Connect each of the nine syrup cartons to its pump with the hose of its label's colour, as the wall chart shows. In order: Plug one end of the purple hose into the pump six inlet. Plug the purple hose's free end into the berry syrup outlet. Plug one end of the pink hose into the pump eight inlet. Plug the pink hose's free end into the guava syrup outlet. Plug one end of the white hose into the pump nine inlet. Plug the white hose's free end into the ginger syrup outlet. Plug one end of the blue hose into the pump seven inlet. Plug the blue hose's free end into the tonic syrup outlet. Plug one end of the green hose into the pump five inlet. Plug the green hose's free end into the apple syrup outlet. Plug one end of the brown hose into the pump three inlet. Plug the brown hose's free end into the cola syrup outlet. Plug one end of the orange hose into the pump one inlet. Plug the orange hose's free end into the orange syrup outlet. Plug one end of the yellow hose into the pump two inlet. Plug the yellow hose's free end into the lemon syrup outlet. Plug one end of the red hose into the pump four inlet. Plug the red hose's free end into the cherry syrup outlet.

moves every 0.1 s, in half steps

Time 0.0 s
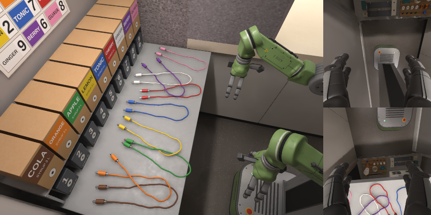C556 R581684405500600500466500406126t518426647i518574647m482574647r482426647e648643374 L577684299500600500533500594126t518574647i518426647m482426647r482574647e643647268

R502498500 L502500500
hold
hold
L502498498
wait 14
R498500500 L498500500500494500500t500499500i500501500m500501500r500499500
R482500504t500506500i500494500m500494500r500506500 L483500506500468500500t500494500i500506500m500506500r500494500
R467498510500500502500t500512500i500489500m500489500r500511500 L465500512500440500500t500488500i500512500m500512500r500488500
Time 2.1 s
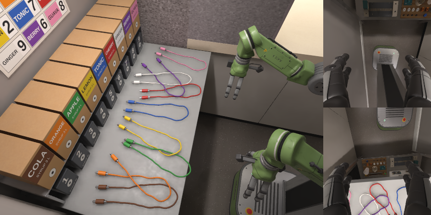C556 R580684405500600500466500406126t518427647i518573647m482573647r482427647e646643375 L575684299500600500524500597126t518572647i518428647m482428647r482572647e641647269

R475494509503500508500i500489500m500489500r500511500 L457500513500422500500t500488500i500512500m500512500r500488500
R496490502506500513500t500509499i500489499m500489499r500511499 L457498513500414498500t500491500i500511500m500511500r500489500
R519488494504500514500t500506500i500489500m500489500r500511500 L465496510502412498500t500494500i500511500m500511500r500489500
R531486490503500510500t500506500i500489500m500489500r500511500 L471494508502414500500t500495500i500511500m500511500r500489500
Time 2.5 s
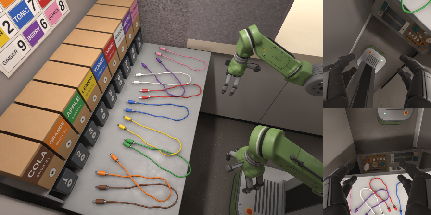C556 R577682407493600503466500406101t518441646i518558647m482558647r482442647e648646374 L566684303502600500463501593101t518559647i518442647m482442647r482558647e631648273

R523492491503500506500t500506500i500488500m500488500r500512500 L472494505502412500500t500495500i500511500m500511500r500489500
Rt500506500i500489499m500489499r500511499 L472496505502412500500t500494500i500511498m500511498r500489498
Rt500507500i500489494m500489494r500511494 L471498508502414500500t500492500i500511494m500511494r500489494
Rt500508500i500488489m500488489r500512489 L471498508502412500500t500492500i500512489m500512489r500488489
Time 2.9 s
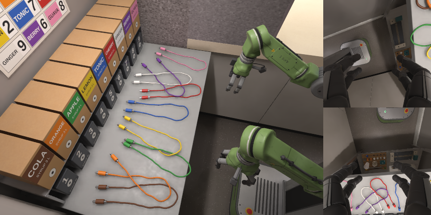C556 R580681405490599504466500406080t518448647i518544645m482544645r482456645e651647373 L560683304502600503414500551079t518552647i518456645m482456645r482544645e625648276

Rt500509499i500487485m500487485r500513485 L474496505504412500500t500491499i500513486m500513486r500487486
Rt500509495i500489489m500489489r500511489 L476494505504412500500t500491495i500511489m500511489r500489489
Rt500509492i500490494m500490494r500510494 L478494505504412501500t500491492i500510494m500510494r500489494
Rt500509488i500490498m500490498r500510498 L480496504504412501500t500491488i500510498m500510498r500490498
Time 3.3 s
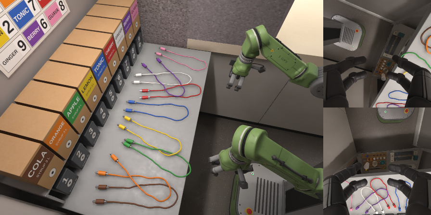C556 R580682406490599504466500406054t518460642i518529631m482529631r482471631e651647373 L554683306499600506401500486053t518540643i518471631m482471631r482529631e621650277

Rt500512488i500494499m500494499r500506499 L478496505502412502500t500489488i500506499m500506499r500494499e485508506
Rt500510492i500495500m500495500r500505500 L476496505502412502500t500490492i500506500m500506500r500494500e487500506
Rt500508496i500496500m500496500r500504500 L477494507502412504500t500492496i500504500m500504500e491496505
Rt500506499 L481496506502416504500t500492499r500497500e489496505
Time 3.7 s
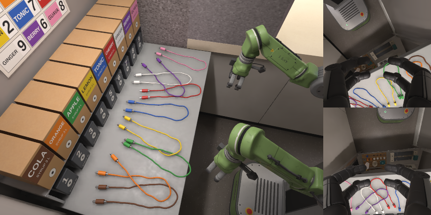C556 R580682406491599504466500406034t518472631i518522631m482522631r482478631e651647373 L548682307494600505430500429033t518528631i518478631m482478631r482521631e618651278

Rt500505500 L482494504502426504500t500493500e491496505
Rt500506500 L488496501502440502500e491496505
Rt500504499i500495498m500495498r500505498 L494498501502466502500t500500499i500502499m500502499r500498499e494496503
Rt500502500i500500499m500500499r500500499 Lt500497498i500507497m500507497r500493497
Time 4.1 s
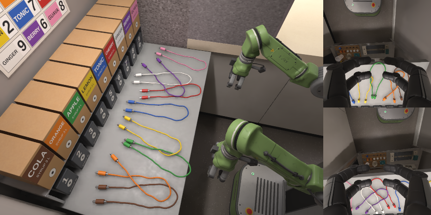C556 R580682406491599504466500406026t518478631i518520631m482520631r482480631e651647373 L545681308491600503465500406025t518521631i518480631m482480631r482520631e617650279

Rt500502499i500497499m500497499r500503499 Lt500500499i500501499m500501499r500499499
Rt500501500i500502501m500502501r500498501 Lt500498501i500498501m500498501r500502501
Lt500500501
hold
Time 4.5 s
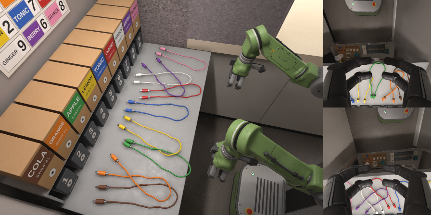C556 R580682406491599504466500406022t518480630i518518630m482518630r482482630e651647373 L545682308491599504466500406023t518520631i518482630m482482630r482518630e617650279

L502498498
R504498498 L504496498
hold
hold
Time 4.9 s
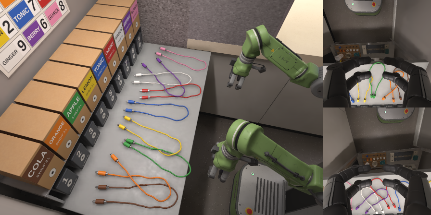C556 R580681405490599504466500406023t518480630i518519631m482519631r482481631e651647373 L545681308490599504466500406024t518520631i518480631m482480631r482520631e617650279

hold
B502500500
B507499501
B514497502
B522495502
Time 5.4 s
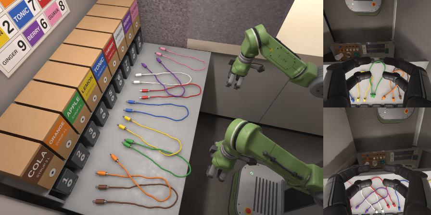C556 R578681406490599504467500406023t518480630i518519631m482519631r482481631e648647374 L543681308490599504467500406024t518520631i518480631m482480631r482520631e614650280

B530494502
B536493503
B542492504
B547491505
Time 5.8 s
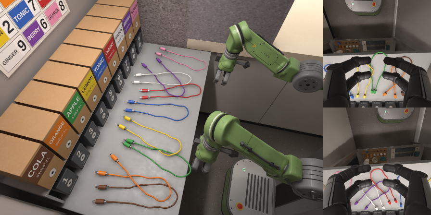C556 R563681414490599504468500405023t518480630i518519631m482519631r482481631e635647382 L530681316490599504467500405024t518520631i518480631m482480631r482520631e601650288

B551491505
B554490506
B557490506
B558489506
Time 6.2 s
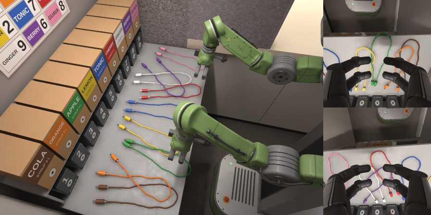C556 R541681423490599503469500405023t518480630i518519631m482519631r482481631e613647393 L509681325490599503469500405024t518520631i518480631m482480631r482520631e581650298

B558489505
B557489505
B555490505
B552490506
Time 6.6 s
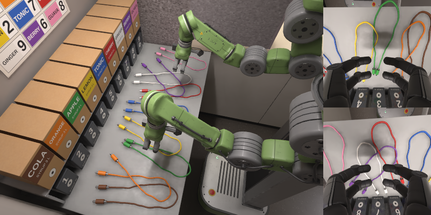C556 R517682434490599503471500404023t518480630i518519631m482519631r482481631e590647404 L487681335490599503471500404024t518520631i518480631m482480631r482520631e560650309

B548491505
B543492504
B537493503
B530494503
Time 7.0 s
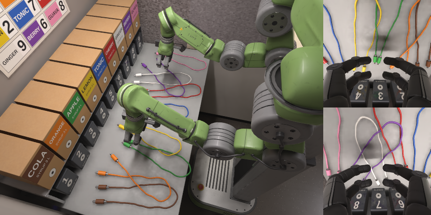C556 R498682442490600503472500404023t518480630i518519631m482519631r482481631e572647413 L470681342490599503472500404024t518520631i518480631m482480631r482520631e543650317

B524495503
B517497502
B509499501
hold
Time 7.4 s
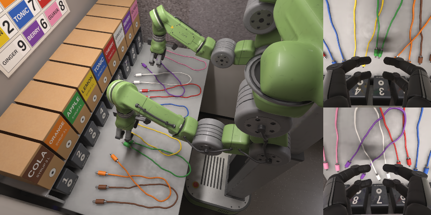C556 R491682445490600503473500404023t518480630i518519631m482519631r482481631e565647416 L463681345490599503472500404024t518520631i518480631m482480631r482520631e537650320

hold
hold
hold
hold
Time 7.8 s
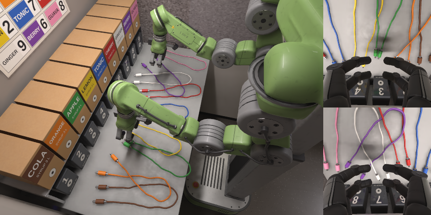C556 R492681444490599503473500404023t518480630i518519631m482519631r482481631e565647416 L464681344490599503472500404024t518520631i518480631m482480631r482520631e537650320

hold
hold
hold
hold
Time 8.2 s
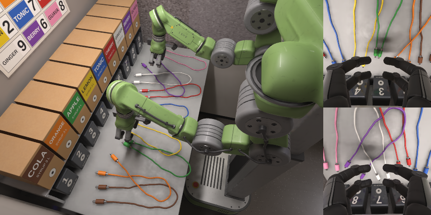C556 R491682444490599503473500404023t518480630i518519631m482519631r482481631e564647416 L463681345490599503472500404024t518520631i518480631m482480631r482520631e536650320

R493520509500516500500
R483544522500532502500
R476562531500544502500
R472570534500550502500
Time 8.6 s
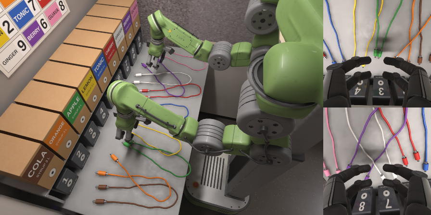C556 R488690448491599505454500411023t518480630i518519631m482519631r482481631e561652418 L463681345490599503472500404024t518520631i518480631m482480631r482520631e536650320

R472568534502550504500
R474562531502548504500
R481550525502538504500
R488536518502526504500
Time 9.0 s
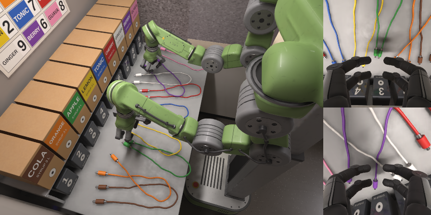C556 R482703455492599509427501432023t518480630i518519631m482520631r482481631e556658420 L463681345490599503472500404024t518520631i518480631m482480631r482520631e537650320

R493520509500514502500
R497508504
R499502504
hold
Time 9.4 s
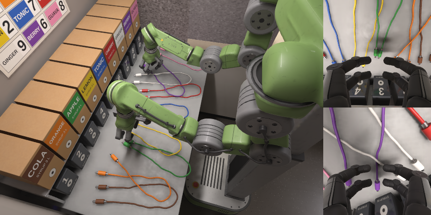C556 R481706457492599509423500436023t518480630i518519631m482520631r482481631e555659421 L463681345490599503472500404024t518520631i518480631m482480631r482520631e537650320

hold
hold
R488504516502500502500
R474514533
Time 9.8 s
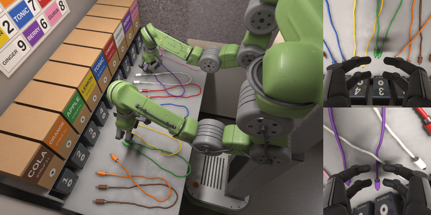C556 R480707459492599510423500436023t518480630i518519631m482520631r482481631e554659422 L463681345490599503472500404024t518520631i518480631m482480631r482520631e536650320

R469524542502502504500
R471532542
R481534529502500502500
R494528513t500503500i500497500m500497500r500503500
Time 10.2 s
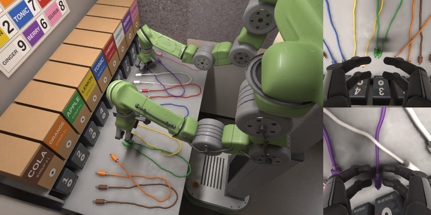C556 R473715467491599511423500437023t518480630i518519631m482519631r482481631e548659426 L463681345490599503472500404024t518520631i518480631m482480631r482520631e536650320

R500518502t500505500i500495500m500495500r500505500
Rt500505500
Ri500496501m500495500r500505500
R502504500t500502501i500496501m500498500r500505500
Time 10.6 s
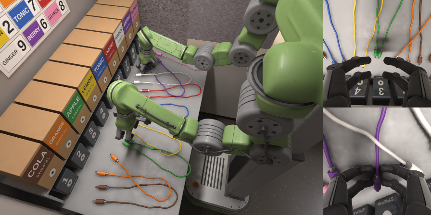C556 R473716467491599511423500437013t518486630i518514630m482515631r482485631e548660426 L463681345490599503472500404024t518520631i518480631m482480631r482520631e537650320

R502504500t500502501i500496501m500500499r500500499
Rt500503501i500496501r500499500
Rt500503501i500496501
Rt500503501i500496501
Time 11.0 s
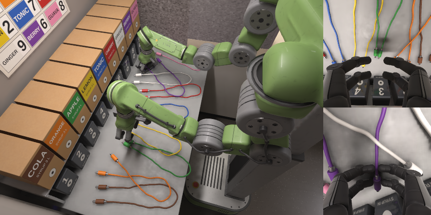C556 R473716467491599511423500437005t518489630i518510630m482516630r482484631e548660426 L463681345490599503472500404024t518520631i518480631m482480631r482520631e536650320

Rt500503501i500496501
Rt500503500i500495500
Rt500503500i500495500
Rt500502498i500494497m500495498r500506497
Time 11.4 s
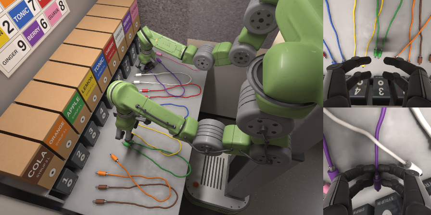C556 R473715467491599511423500437003t518490631i518509631m482516630r482484631e548660426 L463681345490599503472500404024t518520631i518480631m482480631r482520631e536650320

Rt500510493i500484489m500484491r500518490
Rt500516488i500475480m500475484r500526482
R504502500t500518487i500473478m500474481r500527480
R503478496m500473481
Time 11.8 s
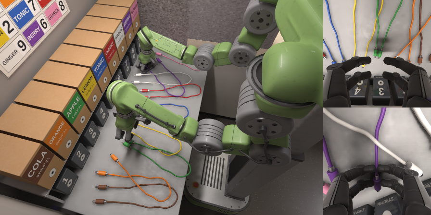C556 R473716467491599511423500437000t518491629i518507629m482514629r482486630e548660426 L463681345490599503472500404024t518520631i518480631m482480631r482520631e536650320

R501446492500498500500i500474479
R494428468500486500500t500515489i500476482m500475484r500525483
R486432437500474500500t500517487i500474479m500473481r500528480
R479450414500466498500
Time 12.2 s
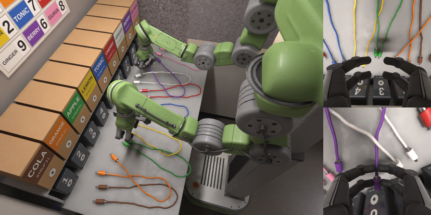C556 R471703461489599511429500429000t518491629i518507629m482514630r482486630e548657424 L463681345490599503472500404024t518520631i518480631m482480631r482520631e537650320

R475472400498462498500
R473488397498460498500e490486469 Le498502500
R473496397498458498500
R472502401498460498500i500473479
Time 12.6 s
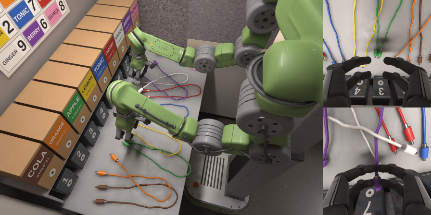C556 R464700436488599506457500410000t518491629i518507629m482514630r482486630e546654417 L463681345490599503472500404024t518520631i518480631m482480631r482520631e536650320

R472510407498462498500
R473516433498472498500
R478526467500484500500
R485520492
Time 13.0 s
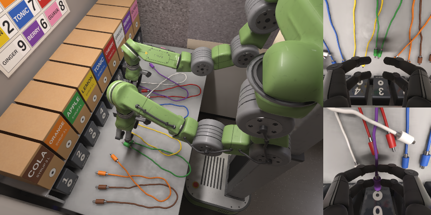C556 R458705424489599504473501404000t518491629i518507629m482514630r482486630e542654413 L463681345490599503472500404024t518520631i518480631m482480631r482520631e536650320

R492508501
R496500502t500517488i500474480m500474481r500527480
R500498502t500513491i500479485m500479486r500522485
Rt500510494i500484490m500484491r500517490
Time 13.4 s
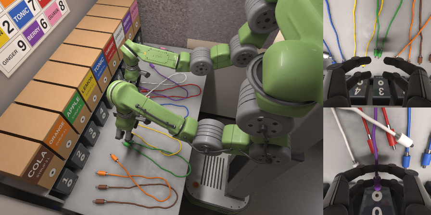C556 R457705424488599504473500404000t518491629i518507630m482514630r482486630e541654413 L463681345490599503472500404024t518520631i518480631m482480631r482520631e537650320

Rt500508495i500486492m500487493r500514492
hold
R493498505t500508495
R481500510500502504500
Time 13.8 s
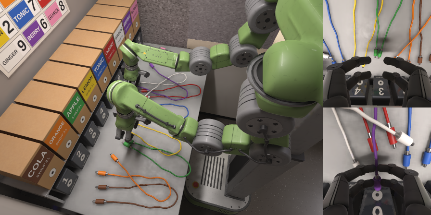C556 R457705425488599504473500404001t518491630i518507630m482514630r482486630e540654413 L463681345490599503472500404024t518520631i518480631m482480631r482520631e536650320

R481500510
R489500505t500509494i500485490m500485491r500515491
R492498503t500508495i500486491m500486493r500514492
R494498501
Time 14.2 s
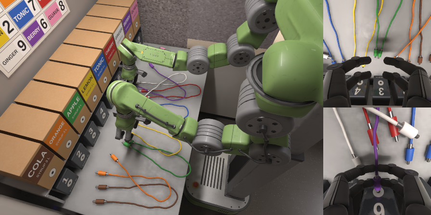C556 R453705427487599504472500404001t518491630i518507630m482514630r482486630e538653414 L463681345490599503472500404024t518520631i518480631m482480631r482520631e536650320

R492496501
R490496503
R488498503t500509494i500485490m500485491r500515491
R487498506t500511493i500482488m500482489r500518489
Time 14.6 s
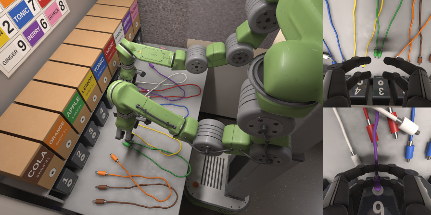C556 R451705427486599504472500404000t519491630i518507630m482514630r482486630e536652415 L463681345490599503472500404024t518520631i518480631m482480631r482520631e536650320

R485498506t500513491i500479485m500479487r500521487
R485498506t500515489i500477482m500477484r500524484
R481496506t500516488i500475480m500475482r500526482
R475496509t500518486i500473477m500473479r500528479
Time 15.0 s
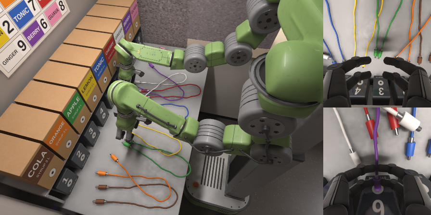C556 R449706427486599504472500404000t519491630i518507630m482514630r482486630e534651415 L464681344490599503472500404024t518520631i518480631m482480631r482520631e536650320

hold
Ri500473478m500473480r500528480
R493494505t500517487
R500494502
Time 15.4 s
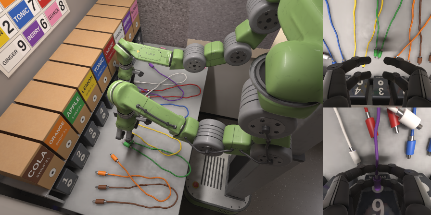C556 R449706427486599504472500404000t519492629i518507630m482514630r482486630e533651415 L463681344490599503472500404024t518520631i518480631m482480631r482520631e536650320

R502496502
R502496502
hold
hold
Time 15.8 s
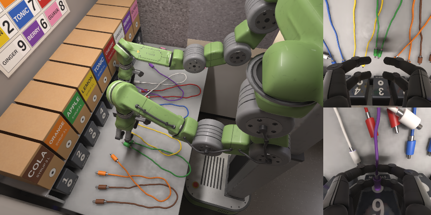C556 R449705427486599504472500404000t519492629i518507630m482514630r482486630e534651415 L463681345490599503472500404024t518520631i518480631m482480631r482520631e536650320

R504496501
Rt500513490i500478484m500477484r500523484
Rt500501497i500494495m500490494r500510494
R506492501500502500500t500491500i500509500m500503499r500496499
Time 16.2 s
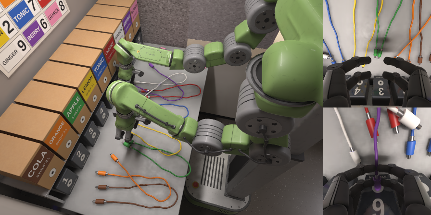C556 R449705427486599504472500404001t519490629i518507630m482514630r482486630e534651415 L463681345490599503472500404024t518520631i518480631m482480631r482520631e536650320

R517472506500504500500t500489501i500513501m500506500r500493500
R532450514500508500500t500488502i500515501m500507500r500492501
R557454533500518498500t500494501i500509501r500494501
R577472551498528496500t500499501i500503501m500502501r500498501
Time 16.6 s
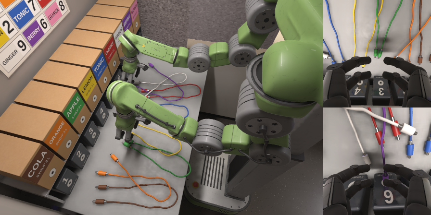C556 R456698431487599505465500406026t519479630i518521630m482520630r482480630e539651416 L463681345490599503472500404024t518520631i518480631m482480631r482520631e537650320

R586488562497534494500t500501500i500499500
R587496566497534494500m500499500r500501500
R587504564497536494500
R586510562497536494500
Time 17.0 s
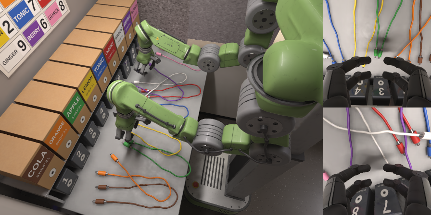C556 R476697446491599506440499420024t519480630i518520631m482520631r482480631e551655419 L463681345490599503472500404024t518520631i518480631m482480631r482520631e536650320

R584522558497536494500
R577532553497536494500
R557538539500528496500
R535536524500518496500
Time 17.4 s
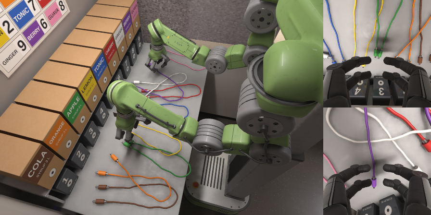C556 R490703456494600506424499435024t519480630i518520631m482520631r482480631e561659420 L463681345490599503472500404024t518520631i518480631m482480631r482520631e536650320

R515524510
R503510506
R500502502500502500500
hold
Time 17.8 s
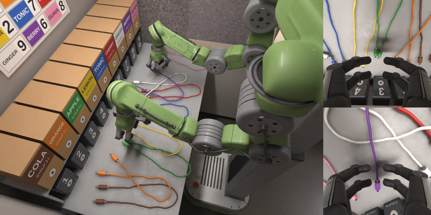C556 R491706457495600505422500438024t519480630i518520631m482520631r482480631e561660420 L463681345490599503472500404024t518520631i518480631m482480631r482520631e536650320

hold
R490506515
R476514533502500502500
R471526540
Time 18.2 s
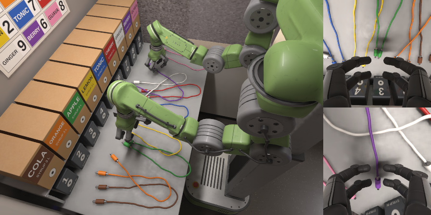C556 R488708462495600506422500438024t519480630i518520631m482520631r482480631e558660422 L463681345490599503472500404024t518520631i518480631m482480631r482520631e536650320

R472534538502500502500
R483534524
R495528509t500502500i500497500m500497500r500503500
R502518500t500504500i500495500m500495500r500505500
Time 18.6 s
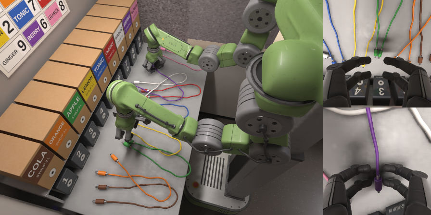C556 R484715467495600506422500438022t519481631i518519631m482519631r482481631e555661425 L463681345490599503472500404024t518520631i518480631m482480631r482520631e536650320

Rt500504500m500495500r500505500
Rt500504500i500495500m500495500r500505500
Rt500503500i500495500m500495500r500505500
Rt500503500i500495500m500500499r500500499
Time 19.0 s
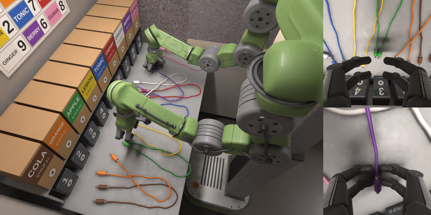C556 R484716466495600507422500438013t519485631i518514631m482515631r482485631e555662425 L463681345490599503472500404024t518520631i518480631m482480631r482520631e536650320

Rt500503500i500495500m500500499r500500499
R502500500t500504500i500495500
Rt500504500i500495500
Rt500504500i500495500
